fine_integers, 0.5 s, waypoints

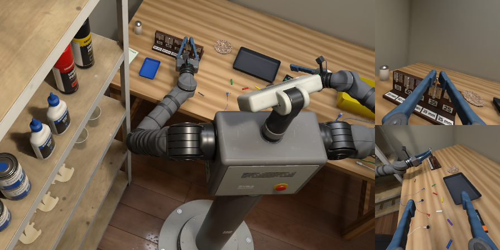R 474 -249 168, 47 69 -55, 82 -57 -2, 124. L 713 153 118, 99 -10 5, -10 -99 1, 7. Camera -526 396 1495, 50 -13 -86, -7 -99 11
47390,-24907,16803,-21577,-11120,-11467,12400,71309,15289,11839,21081,-964,22186,709

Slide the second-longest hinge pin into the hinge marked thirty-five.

47390,-24907,16804,-21576,-11120,-11468,12400,71329,15216,10479,21077,-957,22178,1515
